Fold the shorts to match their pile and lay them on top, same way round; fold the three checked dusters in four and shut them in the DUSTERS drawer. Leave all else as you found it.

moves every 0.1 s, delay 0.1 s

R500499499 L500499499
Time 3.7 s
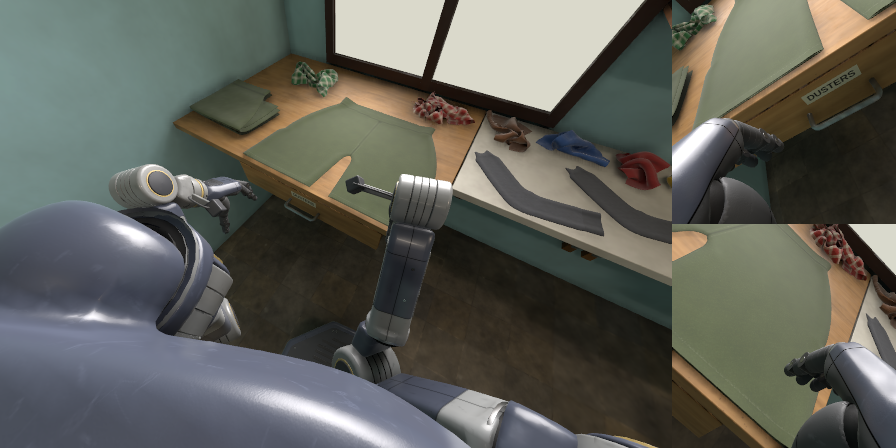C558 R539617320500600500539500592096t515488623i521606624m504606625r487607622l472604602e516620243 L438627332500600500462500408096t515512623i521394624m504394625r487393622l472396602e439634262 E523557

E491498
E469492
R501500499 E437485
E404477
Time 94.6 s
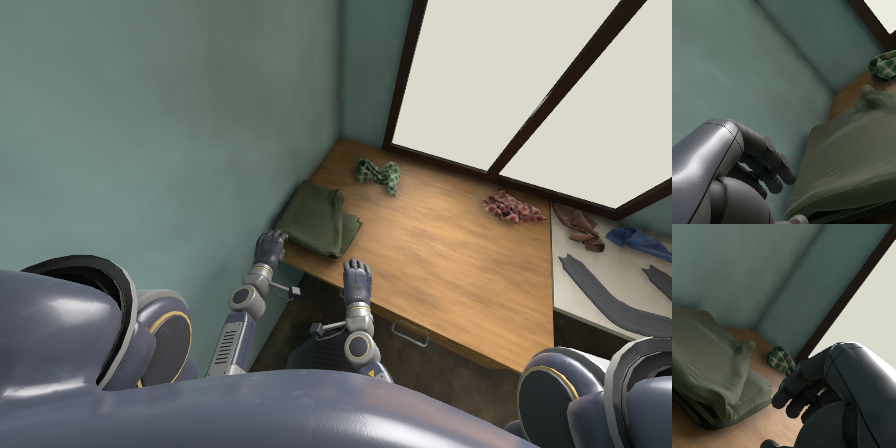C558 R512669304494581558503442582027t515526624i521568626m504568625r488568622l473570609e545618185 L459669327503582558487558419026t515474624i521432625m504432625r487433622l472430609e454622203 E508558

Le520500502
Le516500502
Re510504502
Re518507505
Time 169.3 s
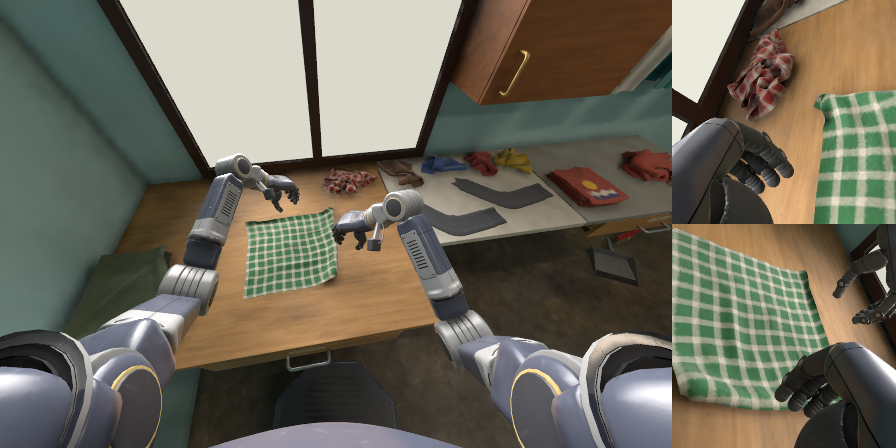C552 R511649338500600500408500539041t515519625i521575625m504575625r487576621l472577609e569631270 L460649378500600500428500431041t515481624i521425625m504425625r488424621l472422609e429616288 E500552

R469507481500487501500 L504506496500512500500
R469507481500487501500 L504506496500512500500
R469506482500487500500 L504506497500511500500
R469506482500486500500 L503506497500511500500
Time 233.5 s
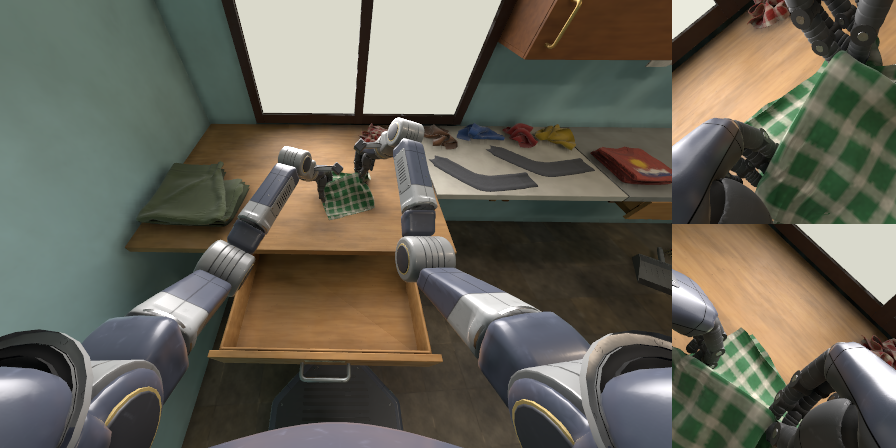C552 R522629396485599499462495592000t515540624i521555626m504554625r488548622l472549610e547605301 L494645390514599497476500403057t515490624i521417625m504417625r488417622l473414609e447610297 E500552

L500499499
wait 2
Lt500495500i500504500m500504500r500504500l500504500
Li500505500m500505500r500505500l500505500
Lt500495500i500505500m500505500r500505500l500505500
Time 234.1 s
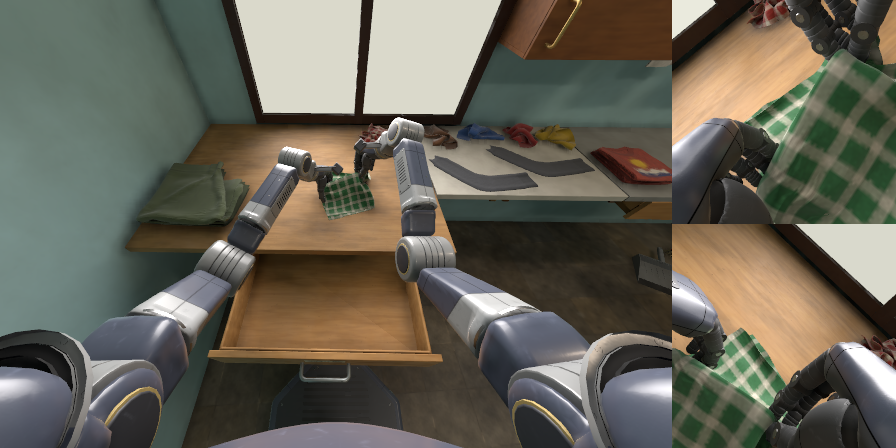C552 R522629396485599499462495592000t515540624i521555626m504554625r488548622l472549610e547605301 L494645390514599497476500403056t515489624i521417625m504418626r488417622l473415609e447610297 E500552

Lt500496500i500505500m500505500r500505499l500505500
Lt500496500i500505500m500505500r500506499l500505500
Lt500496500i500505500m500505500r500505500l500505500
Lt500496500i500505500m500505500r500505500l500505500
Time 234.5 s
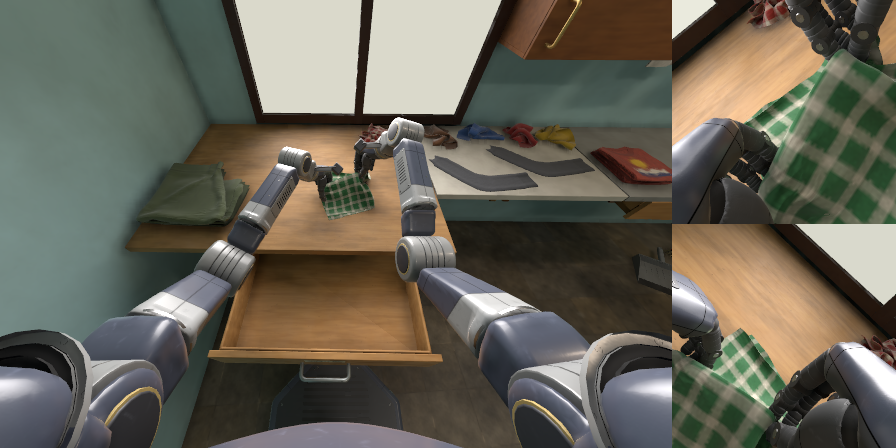C552 R522629396485599499462495592000t515540624i521555626m504554625r488548622l472549610e547605301 L494645390514599497476500403044t515483624i521424625m504425626r488424621l473422609e447610297 E500552

Lt500496500i500505500m500505500r500504500l500505500
Lt500496500i500505500m500505500r500505500l500505500
Lt500495500i500505500m500506500r500505500l500505500
Lt500495500i500505500m500506500r500505500l500505500
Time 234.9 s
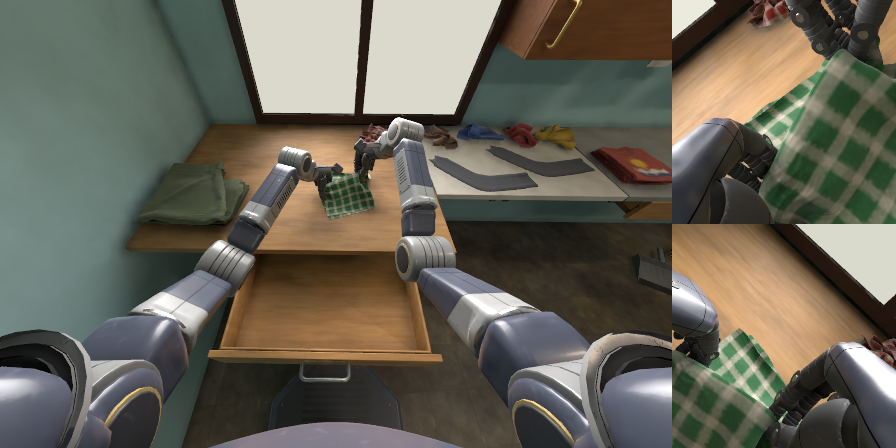C552 R522629396485599499462495592000t515540624i521555626m504554625r488548622l472549610e547605301 L494645390514599497476500403033t515478625i521430626m504431626r488430621l472428609e447610297 E500552

Lt500495500i500506500m500506500r500505500l500505500
Lt500495500i500506500m500506500r500505500l500505500
Lt500495500i500506500m500506500r500505500l500505500
Lt500495500i500506500m500506500r500505500l500505500
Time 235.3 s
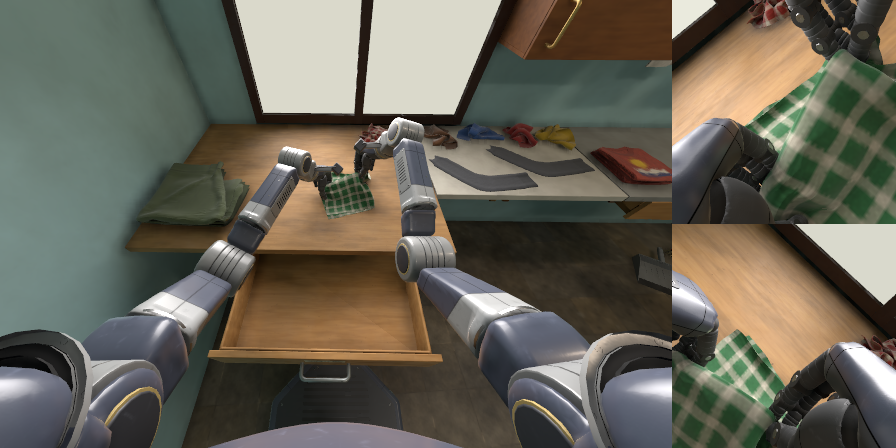C552 R522629396485599499462495592000t515540624i521555626m504554625r488548622l472549610e547605301 L494645390514599497476500403020t515473625i521437626m504438626r488436622l472435609e447610297 E500552

Lt500495500i500506500m500506500r500505500l500505500
Lt500495500i500506500m500506500r500505500l500505500
Lt500494500i500506500m500506500r500505500l500505500
Lt500494500i500507500m500506500r500505500l500506500
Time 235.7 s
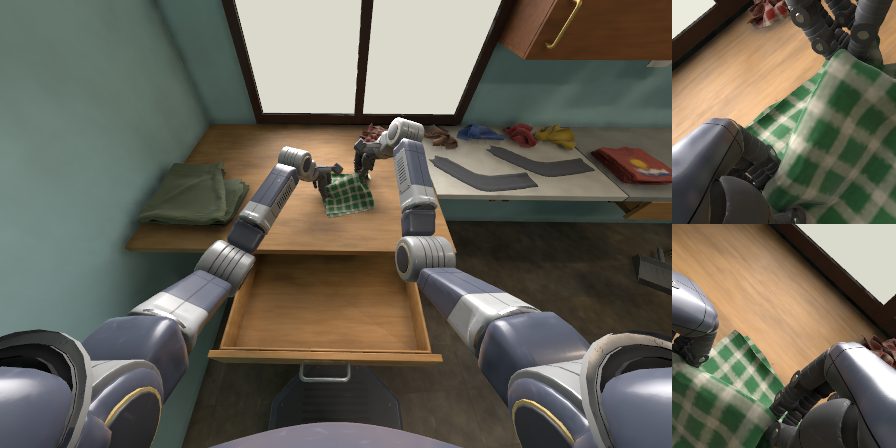C552 R522629396485599499462495592000t515540624i521555626m504554625r488548622l472549610e547605301 L494645390514599497476500403008t515467625i521444626m504445626r488442622l472441609e447610297 E500552

Lt500494500i500507499m500506500r500505500l500506500
Lt500492499i500508498m500506499r500505500l501506500
Lt500494498i500505498m500503498r500506500l501505500
Lt502479493i499512496m500507496
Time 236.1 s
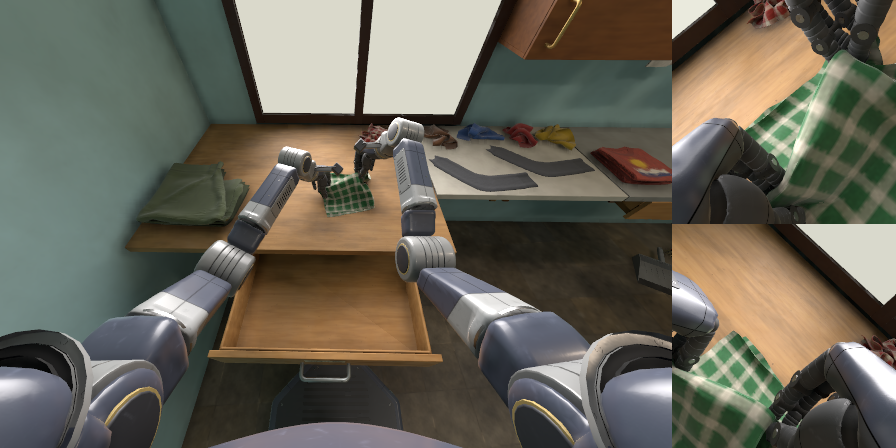C552 R522629396485599499462495592000t515540624i521555626m504554625r488548622l472549610e547605301 L494645390514599497476500403002t515466626i521448626m504449627r488448622l472448609e447610297 E500552

Lt504465485i498519492m501511494
Lt506456477i497523488m501514492
Lt506457478m502514492
hold
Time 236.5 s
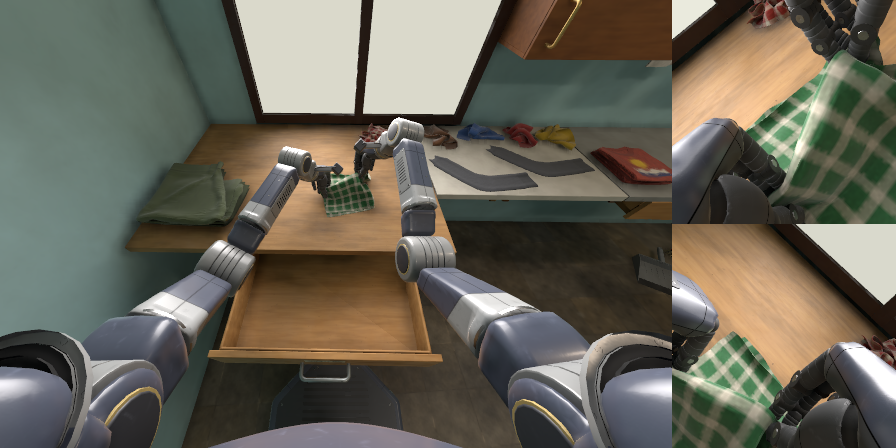C552 R522629396485599499462495592000t515540624i521555626m504554625r488548622l472549610e547605301 L494645390514599497476500403000t515465626i521449626m505449627r487452622l473451609e447610297 E500552

hold
hold
hold
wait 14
R500499498 L499496500
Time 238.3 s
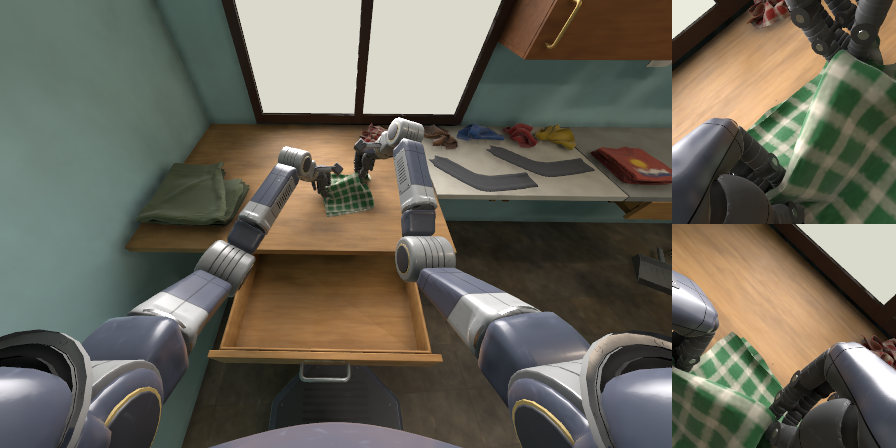C552 R522629396485599499462495592000t515540624i521555626m504554625r488548622l472549610e547605301 L494645390514599497476500403000t515464625i522448626m502450627r488453622l473451609e447610297 E500552

L498492501501502500500
R500498498 L498488502501504500500
R500498497 L497485503501504499500
L497484504501504499500e496490507
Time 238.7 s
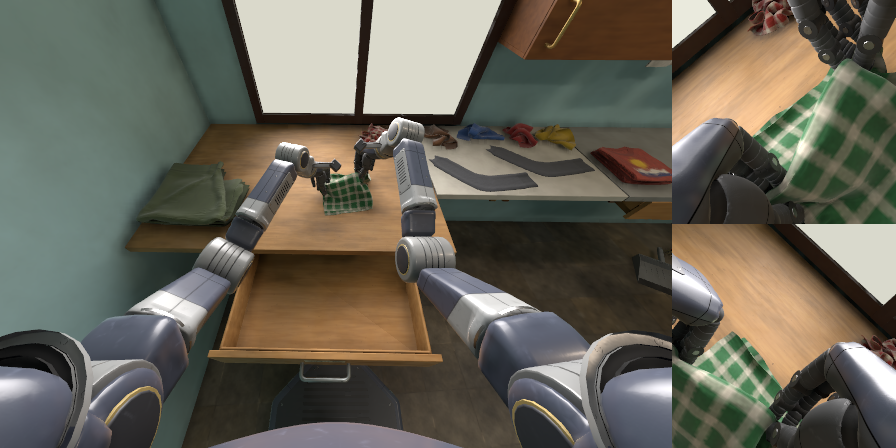C552 R522628396485599499462495592000t515540624i521555626m504554625r488548622l472549610e547605301 L493641391514599497473501404000t515464625i522448626m502450627r488453622l473451609e446608298 E500552

R499499497 L497484504502505500500e496489507
R499498497 L497484504502505500500
L497484503501504499500
R501499498 L497487502501503499500
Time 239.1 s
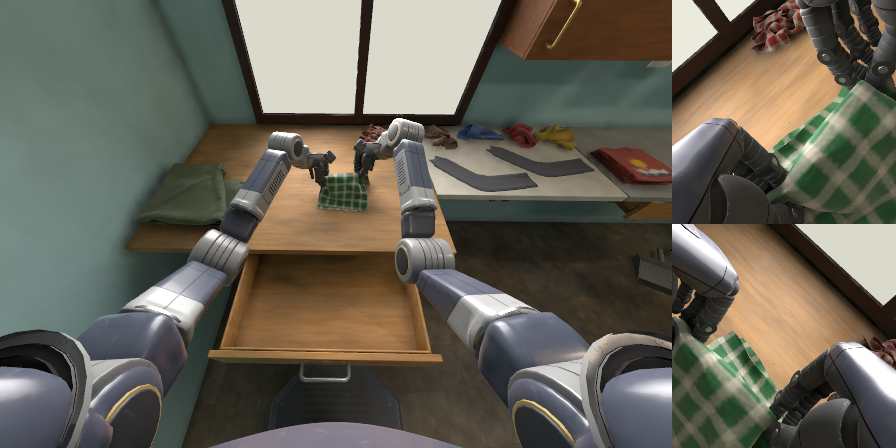C552 R522628395485599499462495592000t515540624i521555626m504554625r488548622l472549610e547606300 L492635394514599498466503406000t515464625i522448626m502450627r488453622l473451609e445605301 E500552

L498491502501502500500
L499495501
R500499498 L500498499500501500500
hold
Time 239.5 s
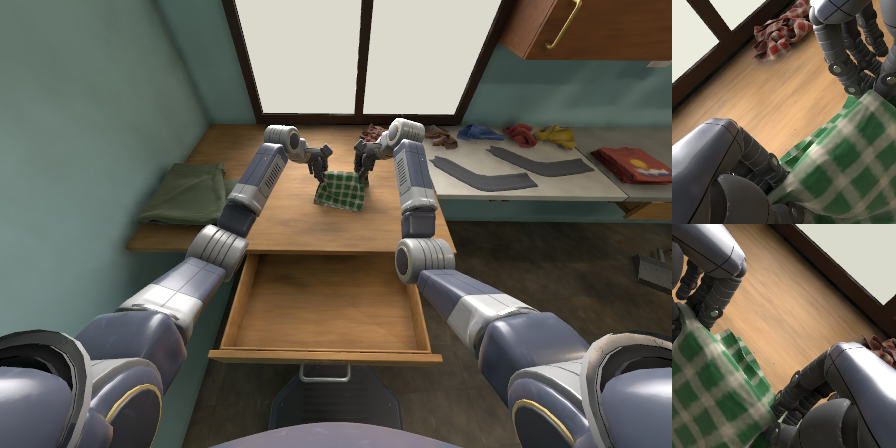C552 R522628395485599499462495592000t515540624i521555626m504554625r488548622l472549610e547606300 L491631395515599499464504407000t515464625i522448626m502450627r488453622l473451609e444603302 E500552

hold
R500499499 L500499499
hold
L500498499
R500495499 L500495499
R500489499e498488502 L500489499e500490501
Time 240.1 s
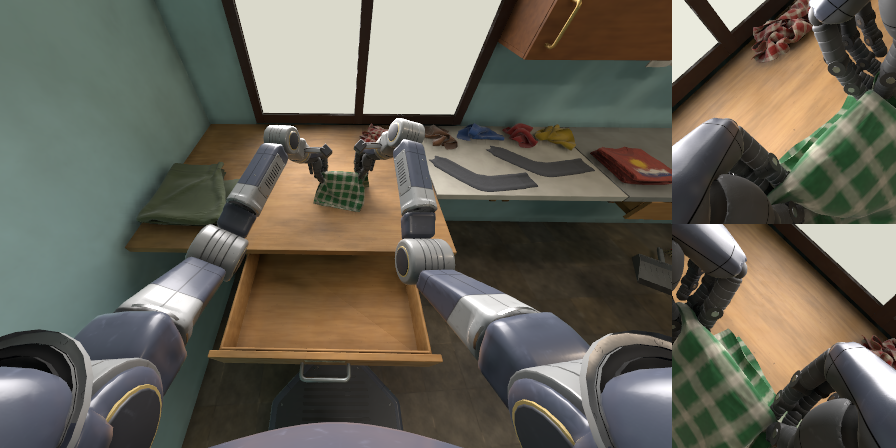C552 R522628395485599499462496592000t515540624i521555626m504554625r488548622l472549610e547606300 L491631395515599499463504407000t515464625i522448626m502450627r488453622l473451609e444602302 E500552

R500483499e498481501 L500483498e500482500
R500477498e499477501 L500477498e501478501
R500475498e500477502 L500475498e501477502
R500476499e500477503 L500476499e501477502
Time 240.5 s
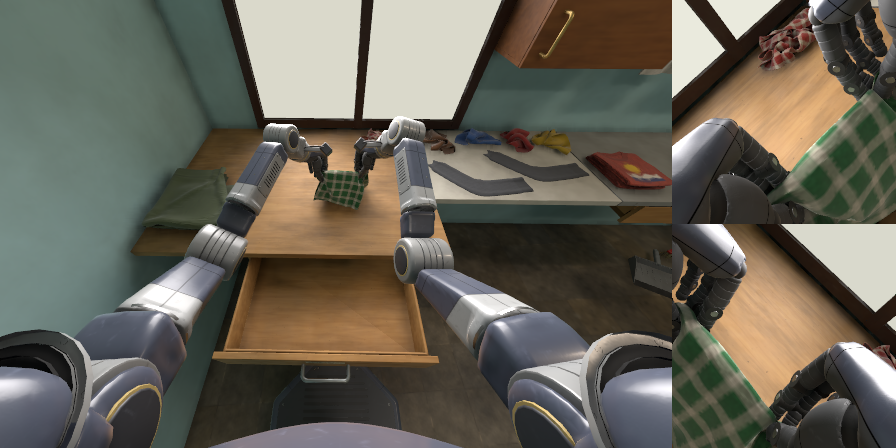C552 R522627395485599499462495592000t515540624i521555626m504554625r488548622l472549610e546607300 L491630395515599499463504407000t515464625i522448626m502450627r488453622l473451609e444603302 E500552

R500479499e500478502 L500479499e501479501
R500481499e501479501 L500482499e501480500
R500481499e501479501 L500481499e501480500
R501481498e500479501 L500480499e501480501
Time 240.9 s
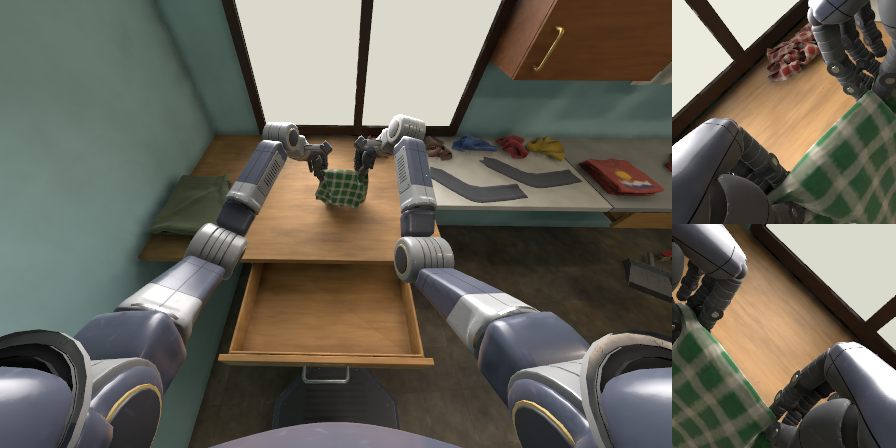C552 R522626395486599499462495592000t515540624i521555626m504554625r488548622l472549610e546606301 L491630395515599499463504407000t515464625i522448626m502450627r488453622l473451609e444603302 E500552

R500480498e500479501 L500480498e501480501
R500480499e500478501 L500481498e501480500
R500479499e500477502 L500480499e501479501
R500480499e500478501 L500480499e501479501
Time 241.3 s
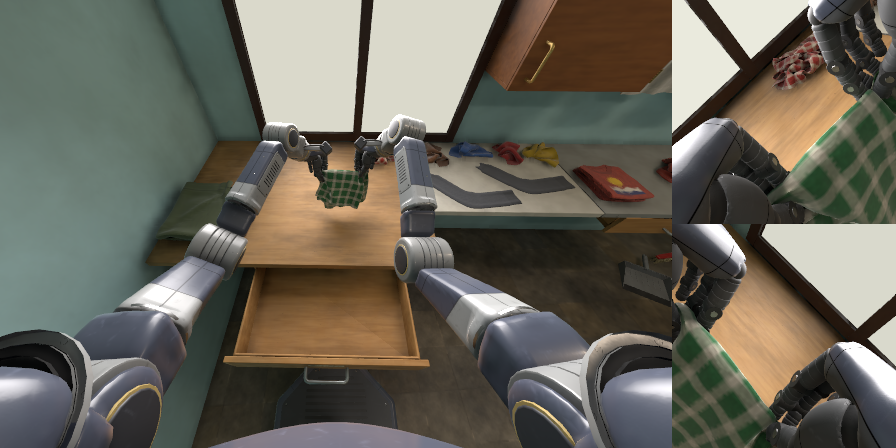C552 R522626395485599499462495592000t515540624i521555626m504554625r488548622l472549610e546606300 L491630395515599499463504407000t515464625i522448626m502450627r488453622l473451609e444603302 E500552

R500480498e501479501 L500479499e501479501
R500482498e501480501 L500482499e501480500
R501487499e500482500 L500487498e501482499
Re500489500
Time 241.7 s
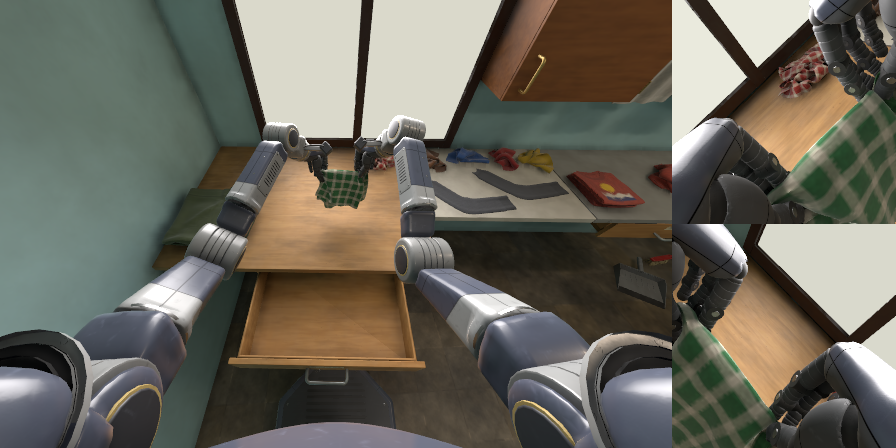C552 R522627395485599499462495592000t515540624i521555626m504554625r488548622l472549610e546607300 L491630395515599499463504407000t515464625i522448626m502449627r488453622l473451609e444603302 E500552

hold
hold
R500498499
hold
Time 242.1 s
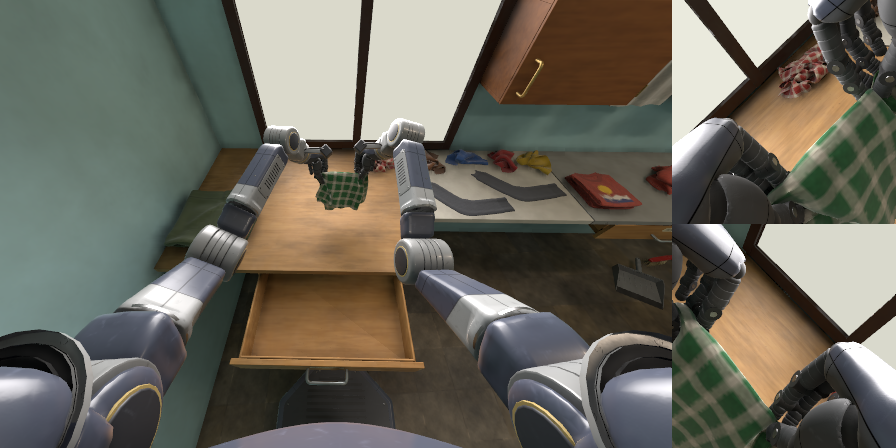C552 R522628395485599499462496592000t515540624i521555626m504554625r488548622l472549610e546606300 L491632395514599499463504407000t515464625i522448626m502450627r488453622l473451609e444603302 E500552

hold
L500498499
hold
hold
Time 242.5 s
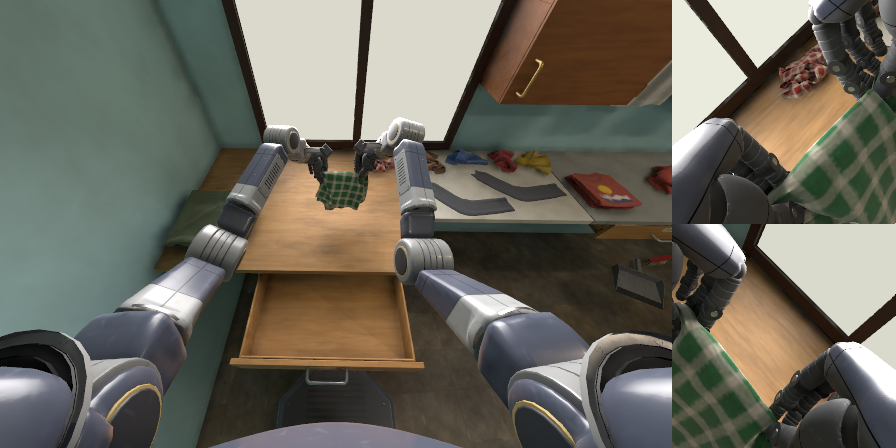C552 R522628395485599499462495592000t515540624i521555626m504554625r488548622l472549610e546606300 L491631395514599499463504407000t515464625i522448626m502450627r488453622l473451609e444603302 E500552

hold
hold
hold
hold
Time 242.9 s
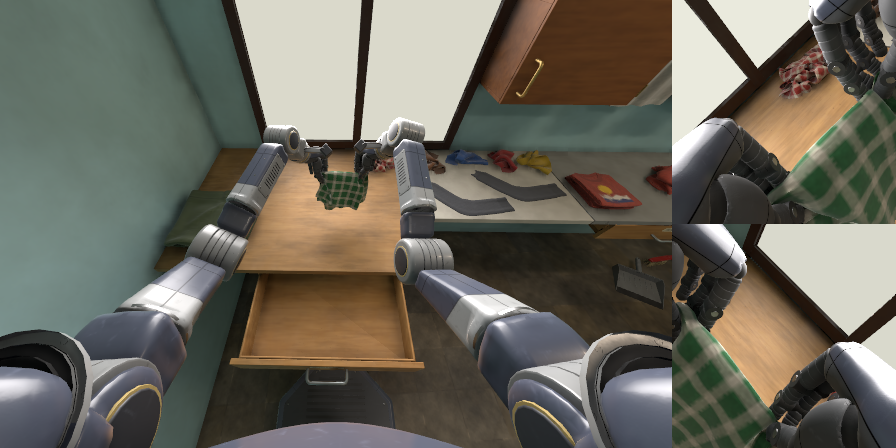C552 R522628395485599499462495592000t515540624i521555626m504554625r488548622l472549610e546606300 L491631395515599499463504407000t515464625i522448626m502450627r488453622l473451609e444602302 E500552

hold
B497504500
B489512500
B478523500
B470533500
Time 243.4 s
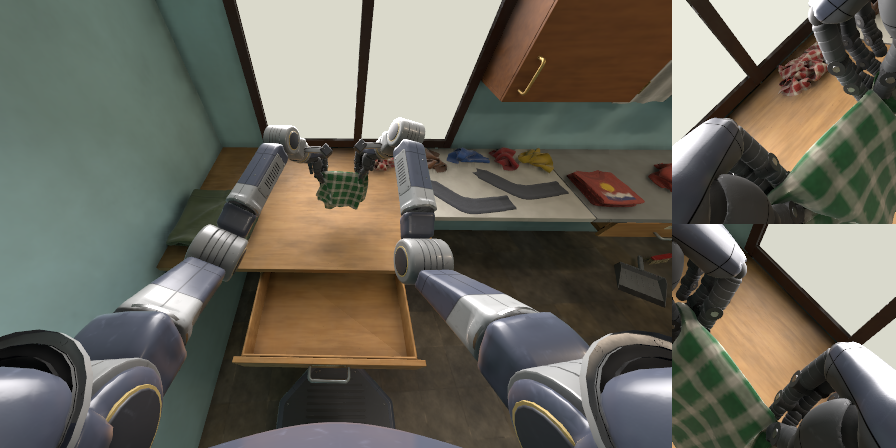C553 R522629394485599498462496592000t515540624i521555626m504554625r488548622l472549610e546606299 L490632394514599498463504407000t515464625i522448626m502450627r488453622l473451609e443602301 E500552

B465539501
B464539501
B467536500
B473529500
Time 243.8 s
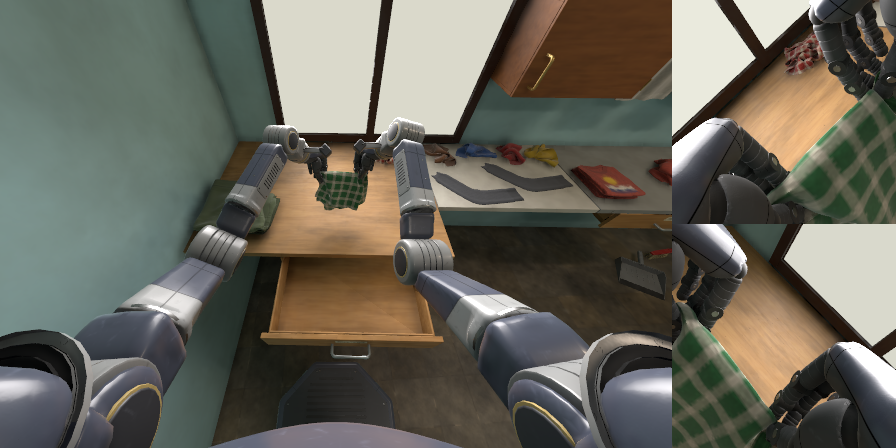C552 R522627395486599499462495592000t515540624i521555626m504554625r488548622l472549610e549606303 L491631395515599499463505407000t515464625i522448626m502449627r488453622l473451609e447603305 E500552

B483518500
B494507500
hold
hold
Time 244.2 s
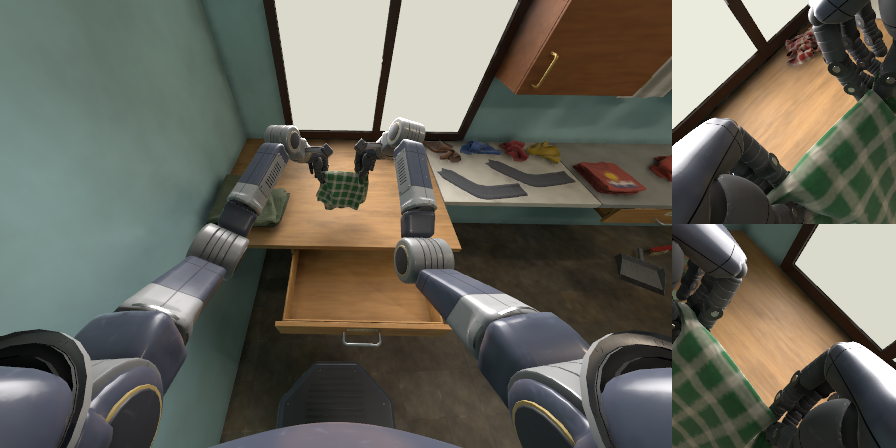C552 R523628396486599499462495592000t515540624i521555626m504554625r488548622l472549610e548606301 L492631396515599499463504407000t515464625i522448626m502450627r488453622l473451609e446602303 E500552

hold
hold
hold
hold
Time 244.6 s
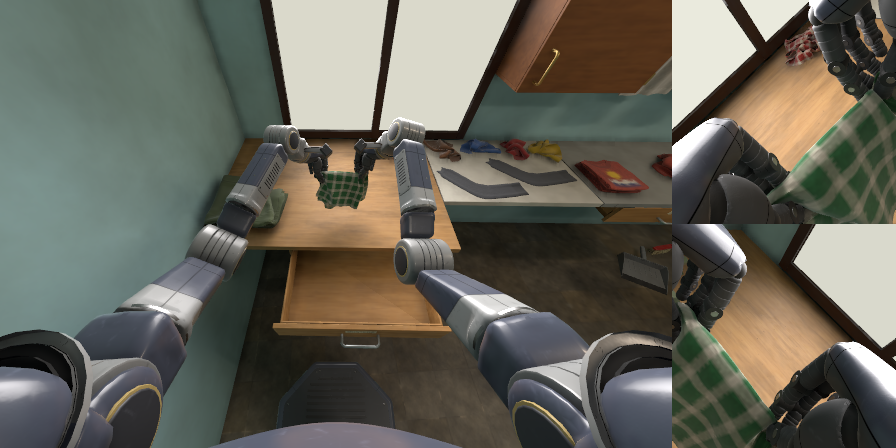C552 R522628395485599499462495592000t515540624i521555626m504554625r488548622l472549610e546606300 L491631395515599499463504407000t515464625i522448626m502450627r488453622l473451609e444602302 E500552

hold
hold
hold
hold
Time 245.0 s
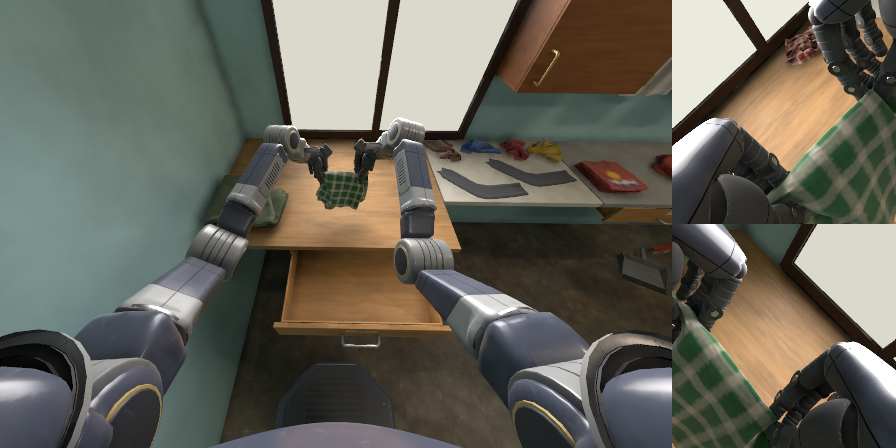C552 R522628395485599499462496592000t515540624i521555626m504554625r488548622l472549610e546606300 L491631395515599499463504407000t515464625i522448626m502450627r488453622l473451609e444602302 E500552

hold
hold
hold
hold
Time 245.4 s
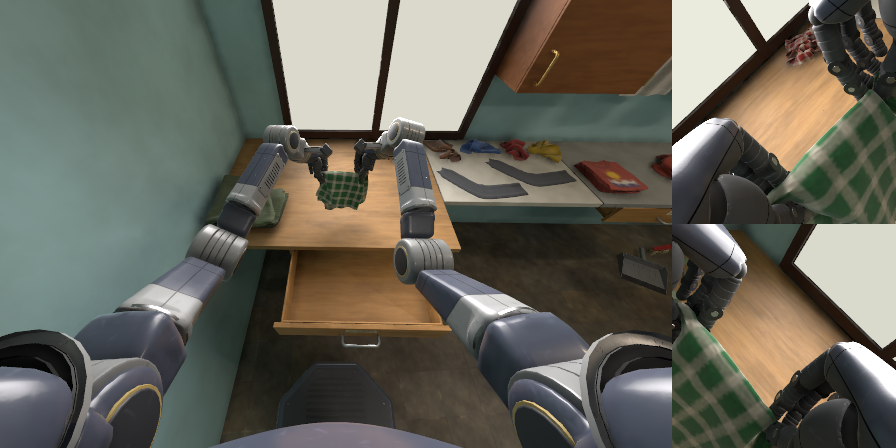C552 R522628395485599499462495592000t515540624i521555626m504554625r488548622l472549610e546606300 L491631395515599499463504407000t515464625i522448626m502450627r488453622l473451609e444602302 E500552

hold
hold
hold
hold
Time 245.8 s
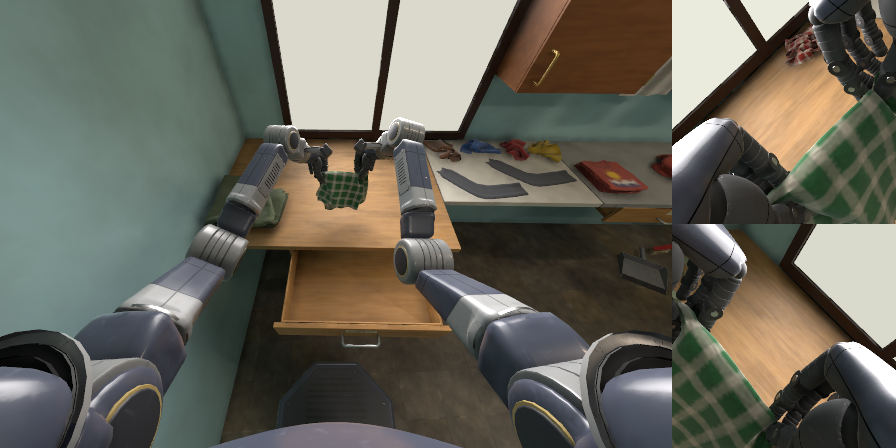C552 R522628395485599499462495592000t515540624i521555626m504554625r488548622l472549610e546606300 L491631395515599499463504407000t515464625i522448626m502450627r488453622l473451609e444602302 E500552

hold
hold
hold
hold
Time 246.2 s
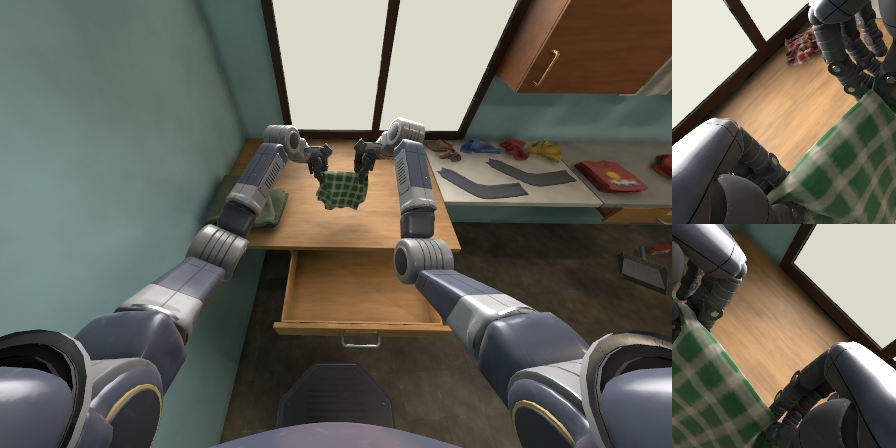C552 R522628395485599499462495592000t515540624i521555626m504554625r488548622l472549610e546606300 L491631395515599499463504407000t515464625i522448626m502450627r488453622l473451609e444602302 E500552

R499500492 L499500493
R498501486501500500500 L498501486501500500500
R498503478 L497502478
R497503473501500501500 L497503473501500499500
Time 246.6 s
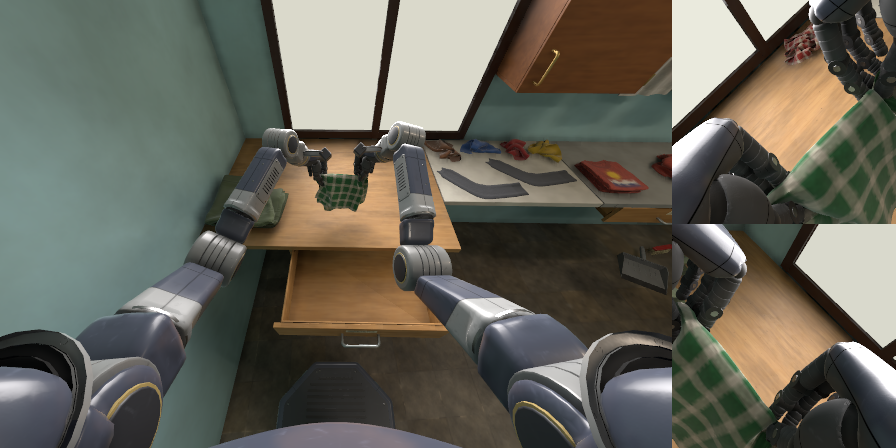C552 R522629391485599500462495592000t515540624i521555626m504554625r488548622l472549610e546609298 L490632391514599500463505407000t515464625i522448626m502450627r488453622l473451609e443605300 E500552

R497503471501500501500 L497503471501500499500
R497503471501500501500 L497503471501500499500
R497504472501500500500 L498504472
R497504472501500500500 L498504472501500500500
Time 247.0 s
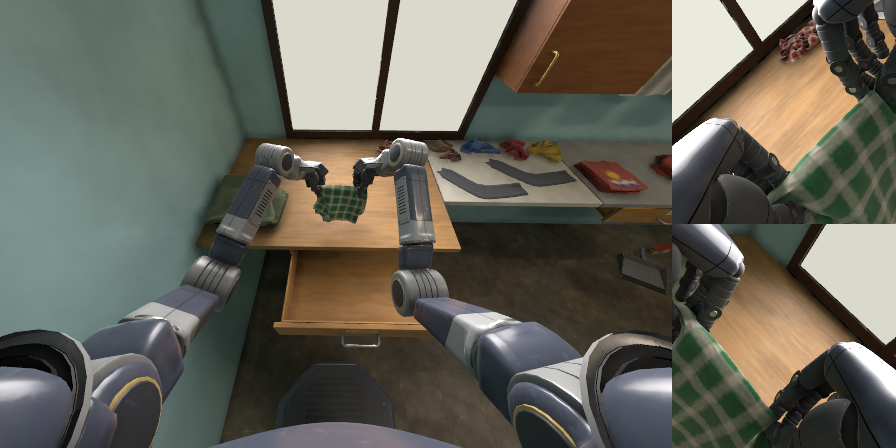C552 R521630379484599502462492592000t515540624i521555626m504554625r488548622l472549610e546619289 L489634379516599502464507407000t515464625i522448626m502449627r488453622l473451609e439615291 E500552

R497504472501500501500 L497503472502500500500
R497504472501500501500 L497503471501501499500
R497504472 L497503471501501499500
R497504472501500500500 L497504472
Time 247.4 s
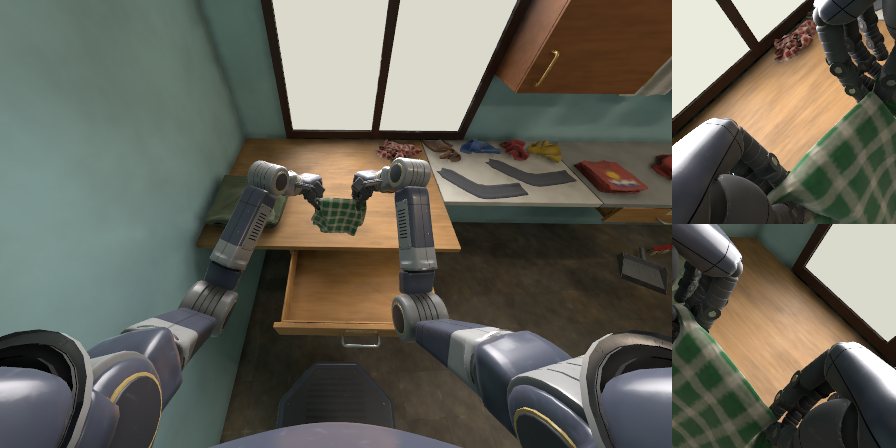C552 R519632367484599504462490592000t515540624i521555626m504554625r488548622l472549610e546626279 L488635367517599504463510408000t515464625i522448626m502449627r488453622l473451609e437623282 E500552

R498504472501500501500 L497504472501500500500
R498503472501499501500 L497503472
R497503472 L497504472501500499500
R497504471501500500500 L497504472501500499500
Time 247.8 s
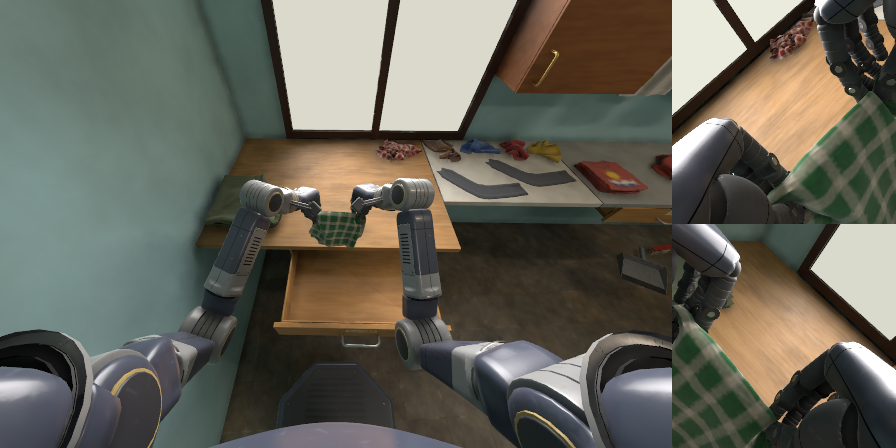C552 R518634355483598506462488592000t515540624i521555626m504554625r488548622l472549610e547632269 L487637355517598506463512408000t515463625i522448626m502449627r488453622l473451609e437630271 E500552

R497505472501500501500 L498504472501500500500
R497506473501500501500 L498505473502500500500
R499510474502500501500 L499510475502501499500
R500514476502500501500 L500515477502501499500
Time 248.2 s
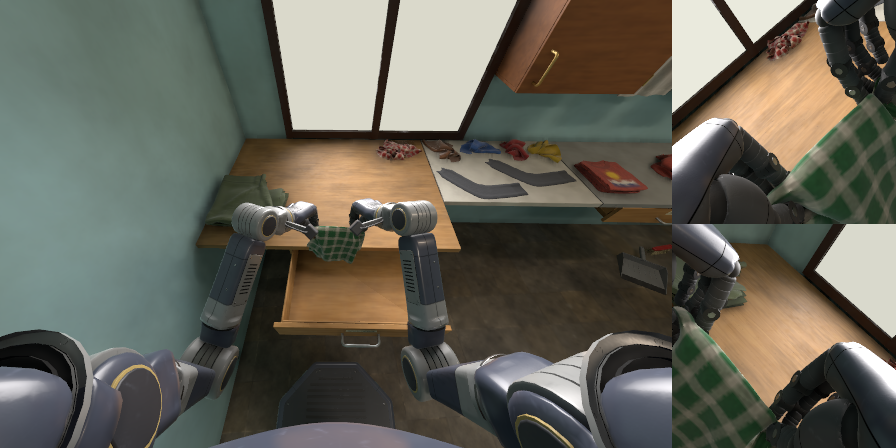C552 R517637343482598508463486592000t515540624i521555626m504554625r488548622l472549610e550637257 L486640343518598509464515408000t515463625i522448626m502449627r488453622l473451609e440636257 E500552

R500516477502500501500 L500517477502500499500
R500517477502500501500 L500516477502500499500
R500517477502500501500 L500516477502500500500
R500517477502500501500 L500516477502500500500
